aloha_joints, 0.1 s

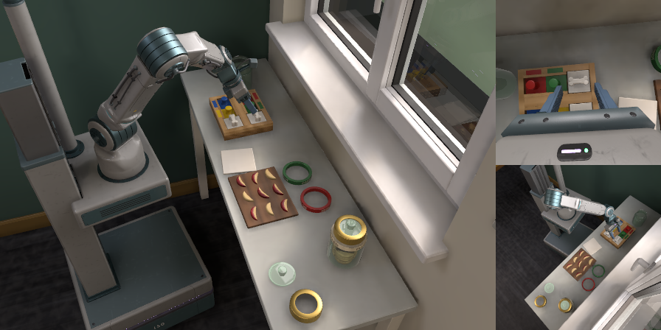R joints 61 35 79 130 100 -42 81, 524 -2 104, 46 -9 -88, -18 -98 0, 61. Torso joints 395. Base. Camera -58 -1118 1079, 32 63 -71, 89 -46 -1
[1.070, 0.604, 1.375, 2.262, 1.739, -0.734, 1.414, 0.56, 0.395, 0.000, 0.000, 0.000]

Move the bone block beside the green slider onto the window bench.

[1.060, 0.614, 1.362, 2.258, 1.727, -0.731, 1.411, 0.56, 0.395, 0.000, 0.000, 0.000]
